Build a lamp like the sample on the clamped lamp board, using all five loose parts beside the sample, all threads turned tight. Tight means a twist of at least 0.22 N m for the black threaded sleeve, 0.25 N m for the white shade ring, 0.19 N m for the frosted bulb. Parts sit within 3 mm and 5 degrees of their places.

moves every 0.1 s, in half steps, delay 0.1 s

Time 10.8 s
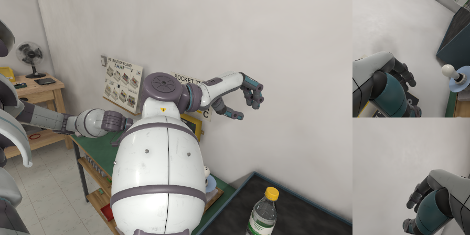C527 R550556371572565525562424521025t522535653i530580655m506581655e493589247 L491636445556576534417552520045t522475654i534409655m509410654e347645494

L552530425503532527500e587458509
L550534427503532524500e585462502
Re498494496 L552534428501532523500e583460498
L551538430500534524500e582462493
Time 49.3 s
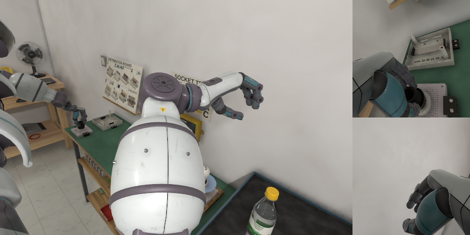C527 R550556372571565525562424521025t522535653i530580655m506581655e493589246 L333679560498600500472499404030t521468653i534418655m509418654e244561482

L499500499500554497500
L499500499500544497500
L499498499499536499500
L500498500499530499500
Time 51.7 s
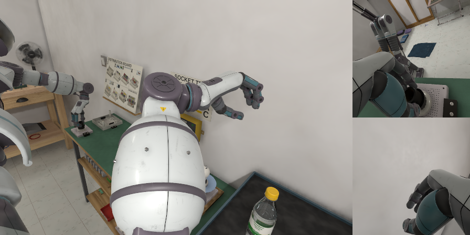C527 R550556372572565525562424521025t522535653i530580655m506581655e493588246 L333679559502600500513500599031t521469653i534419655m509418654e279579508

L500502500502524504500i500499500m500498500
L500502500t499500499i500498500
L500502500501502501500t499503499i500495500m500495500
Lt499505499i500492500m500494500
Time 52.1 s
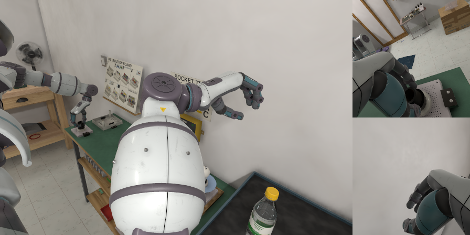C527 R550556372571565525562424521025t522535653i530580655m506581655e493588246 L333679559500600500547500589035t521472654i534417655m509416654e280579509

Lt500505500i500494500
Lt500501500
L499502501501476501500t501499500
L499502501500432500500
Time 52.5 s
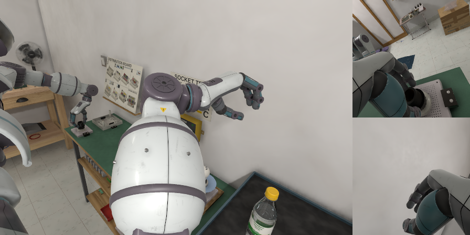C527 R550556371571565525562424521025t522535653i530580655m506581655e493588246 L333679559500600500547500588046t521476653i534409655m509410654e280579509

L497500500500402500500
L497498500501390499500
L500500500500390497500
L499498501501390496500
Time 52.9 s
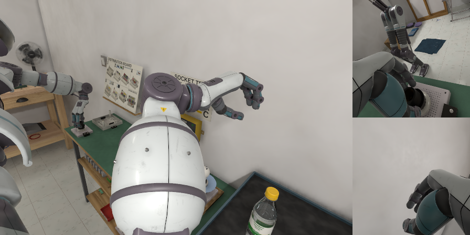C527 R550556372571565525562424521025t522535653i530580655m506581655e493588246 L333679559498600501486499599045t521475653i534409655m509410654e275579506

L500498500501388496500
L497498500501388496500e420464446
L497498500501390496500
L499498499501390496500e421466436
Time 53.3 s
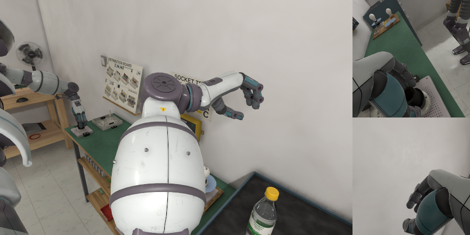C527 R550556372571565525562424521025t522535653i530580655m506581655e493588246 L333679559498600500418498558045t521475653i534409655m509410654e260573497

L500494500503398494500
L501500499503408494500
L496504496503422497500
L501498499503436497500
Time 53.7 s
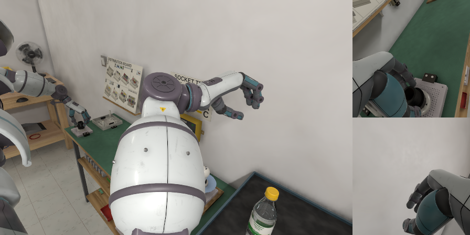C527 R550556371571565525562424521025t522535653i530580655m506581655e493588246 L333679559498600499401498488045t521475653i534409655m509410654e248566486

L501498499503448497500
L503498500501458499500
L501498499503464500500
L501498499503470500500
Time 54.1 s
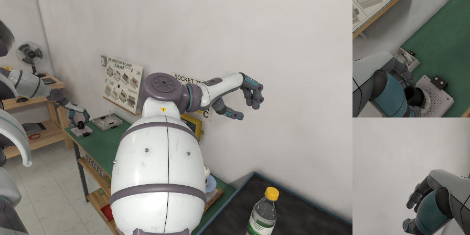C527 R550556372571565525562424521025t522535653i530580655m506581655e493588246 L332679559499600499414499449045t521475653i534409655m509410654e246558483

L503500497501474499500
L504500498501474499500e500492497
L501500499500472500500
L500500500500468500500
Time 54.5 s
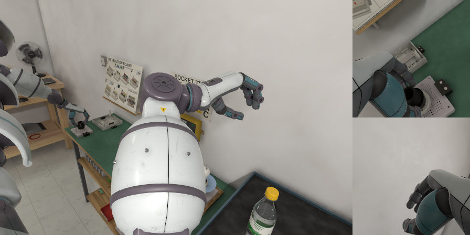C527 R550556372571565525562424521025t522535653i530580655m506581655e493588246 L333679559499600500427500432045t521475653i534409655m509410654e247552484

L499498501500462500500
L499500501500456500500
L501500501500444500500
L501500501501430501500
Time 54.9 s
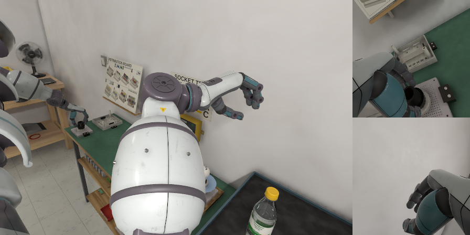C527 R550556372571565525562424521025t522535653i530580655m506581655e493589246 L333679559500600499448499414045t521475653i534409655m509410654e244557481

L501500501501420501500
L503500500501408501500
L500502500501396501500
L500504500500390503500
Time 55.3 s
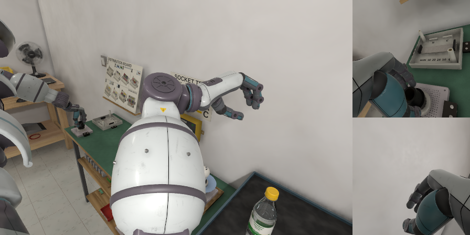C527 R550556371571565525562424521025t522535653i530580655m506581655e493589246 L333679560501600500495500400045t521475653i534409655m509410654e247563485

L501504499497390503500
L501502499497390503500
L501502499497390503500t500499500i500503499m500502500
L501502499496390504500t500496500i500506499m500505500
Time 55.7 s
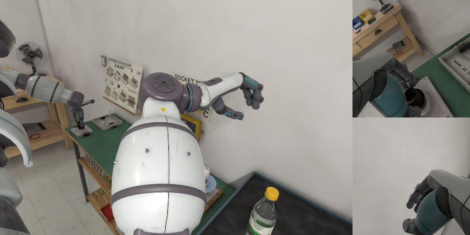C527 R550556372571565525562424521025t522535653i530580655m506581655e493589247 L333679560502600501568499427045t521475653i534409655m509410654e260572496

L503502497496398504500i500506500
L503504497496432504500t500496500m500505500e549518529
L501502496496466502500t500497500i500504500m500505500
L500498497497486500500t500502500i500505500m500505500
